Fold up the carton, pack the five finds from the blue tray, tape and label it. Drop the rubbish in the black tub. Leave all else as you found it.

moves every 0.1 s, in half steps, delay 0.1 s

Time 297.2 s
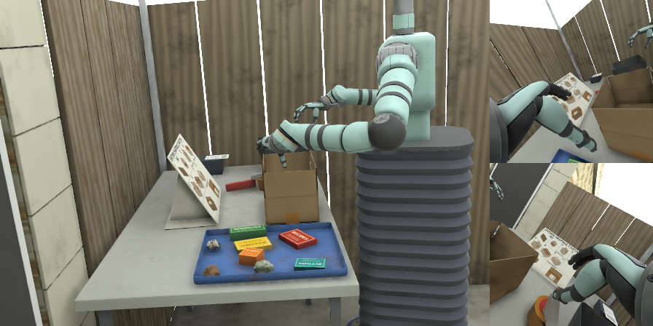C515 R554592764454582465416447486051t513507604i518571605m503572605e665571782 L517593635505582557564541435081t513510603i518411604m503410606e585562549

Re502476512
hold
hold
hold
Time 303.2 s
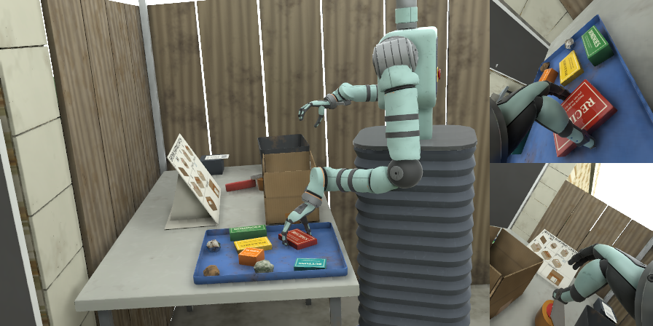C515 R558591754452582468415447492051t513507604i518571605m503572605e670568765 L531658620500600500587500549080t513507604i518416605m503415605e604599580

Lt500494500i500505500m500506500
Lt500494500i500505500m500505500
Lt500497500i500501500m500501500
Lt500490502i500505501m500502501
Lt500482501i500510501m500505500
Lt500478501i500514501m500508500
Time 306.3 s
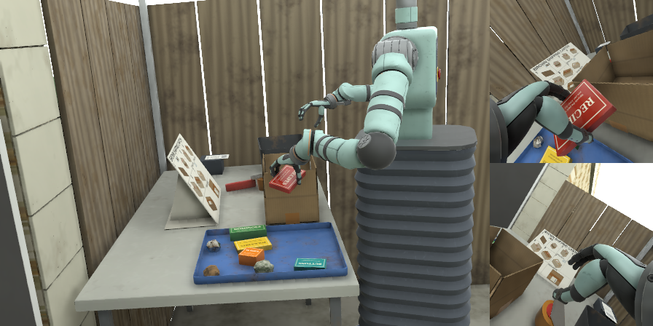C515 R558591754452582468415447492051t513507604i518571605m503572605e670568765 L527614642500593538578523443070t513502604i517419605m503419605e574572544

L490454563496552524500
L492456569492552522500
L495458575485552520500
L496464579479552518500
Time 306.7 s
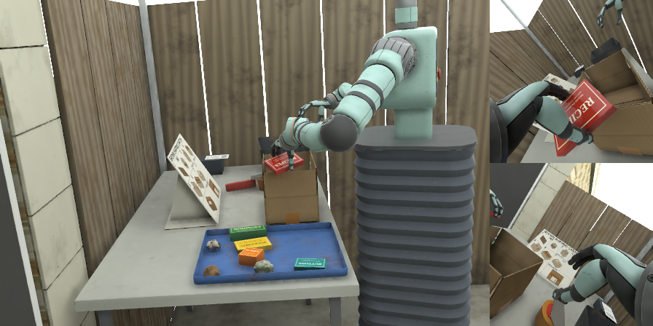C515 R558591753452582468415447492051t513507604i518571605m503572605e670568765 L526604656498594535544532416070t513502604i517420605m503419605e552561550

L498472585470548514500
L503486591464542510500
L509500594457536505500
L514516585455524499500t499479500i500514501
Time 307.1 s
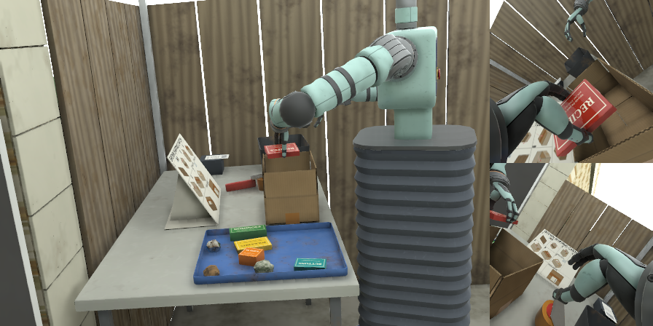C515 R558591754452582468415447492051t513507604i518571605m503572605e670568765 L526599674497599515508515401070t513502604i517420605m503419605e531548573

L518530571456510495500
L517554548468502496500
L508588519486498499500
L503608500
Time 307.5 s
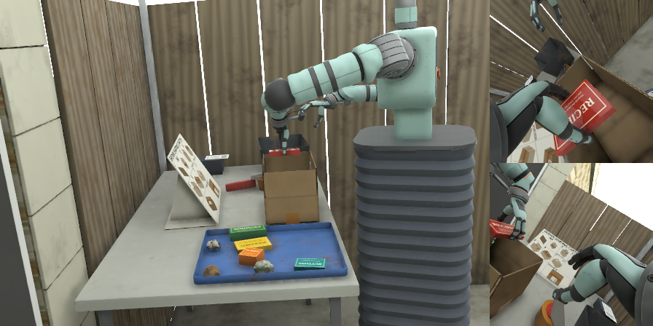C515 R558591754452582468415447492051t513507604i518571605m503572605e670568765 L529607689500599484497484401070t512502604i518420605m503419605e524544602

L502610496
L502608496t502479501m500508500
L500608497
L502604499
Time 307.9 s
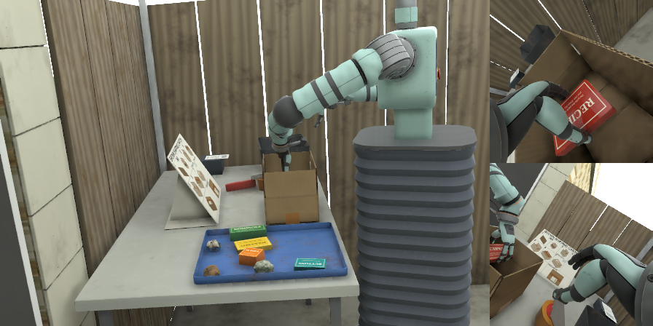C515 R558591754452582468415447492051t513507604i518571605m503572605e671568765 L529633689501598482497482402070t512502604i518420605m503419605e533561608

L500596497
L500578494
L502556496
L500536497
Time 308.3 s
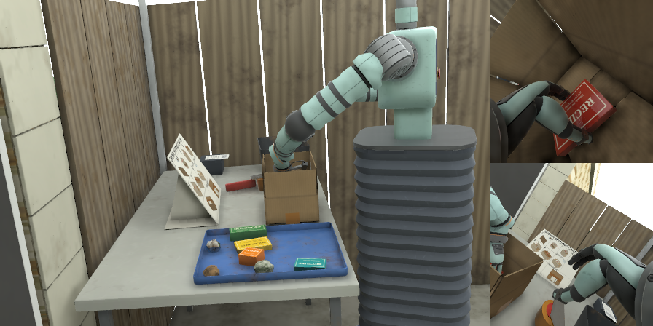C515 R558591754452582468415447492051t513507604i518571605m503572605e670568765 L529651690501598482497482402070t513502605i518420605m503419605e538569612

L500522497
L502512499
hold
hold
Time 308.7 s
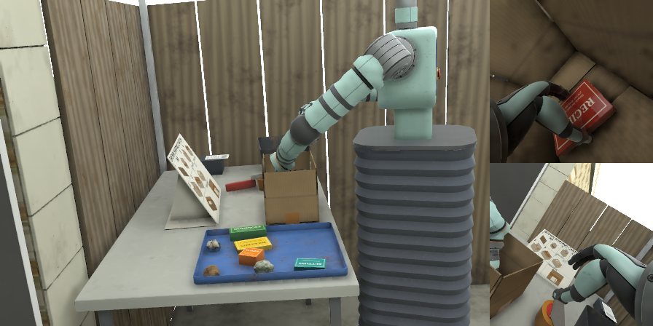C515 R558591754452582468415447492051t513507604i518571605m503572605e670568765 L529656689500598483498483402070t513502605i518420605m503419605e541572614

hold
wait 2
L500498497
hold
hold
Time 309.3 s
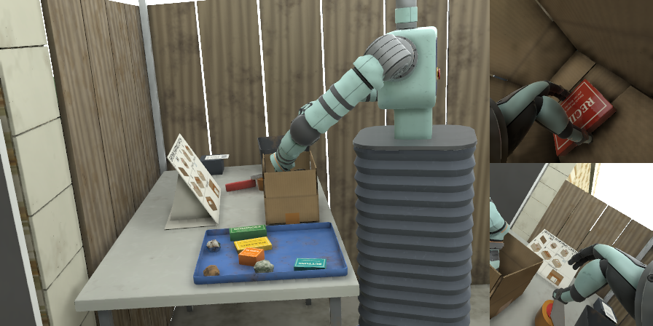C515 R558591754452582468415447492051t513507604i518571605m503572605e670568765 L529656689500598483498483402070t513502605i518420605m503419605e541572613

hold
Lt501489501i500507501m500504500
Lt501500500i500501500m500501500
Lt500501500i500499500m500499500
Lt499501500i500498500m500498500
Lt499501500i500498500m500497500
Lt500502500i500497500m500497500
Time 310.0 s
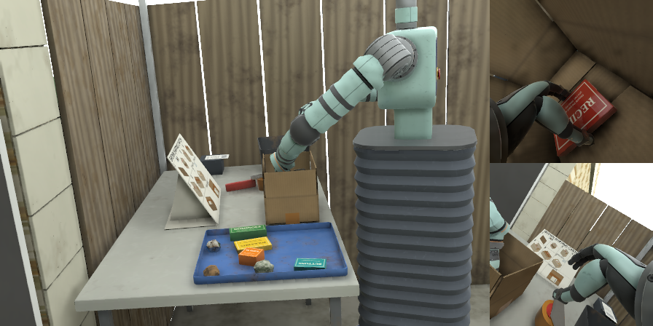C515 R558591754452582468415447492051t513507604i518571605m503572605e670568765 L529656689500599483498483402075t513504604i518417605m503417605e541572613

Lt500506499i500494499m500494500
hold
hold
hold
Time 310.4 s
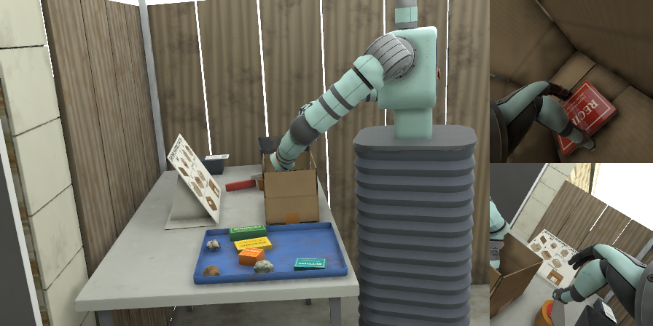C515 R558591754452582468415447492051t513507604i518571605m503572605e670568765 L529656689500598483498483402081t512510603i518411604m503411605e541572613

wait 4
L502490499
L502470499e481478490
L500446500
L499428498
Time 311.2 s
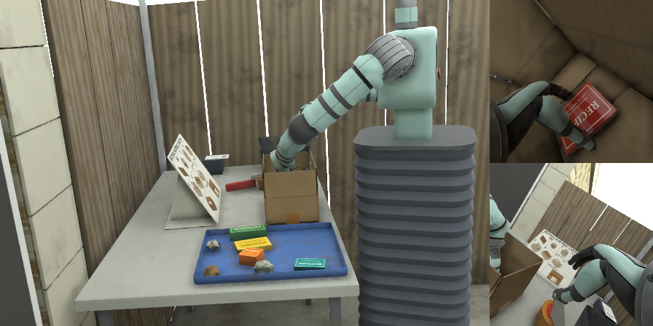C515 R558591754452582468415447492051t513507604i518571605m503572605e670568765 L530653689500599483498483402081t512510603i518411604m503411605e539569612

L500414497
L502402499
L502394499
L502392499
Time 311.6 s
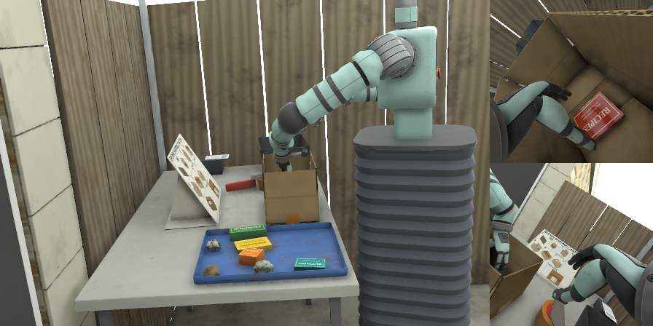C515 R558591754452582468415447492051t513507604i518571605m503572605e670568765 L529634689499599483498483401081t512510603i518411604m503411605e532560607

L500398500
L500408500
L502434499
L502470499
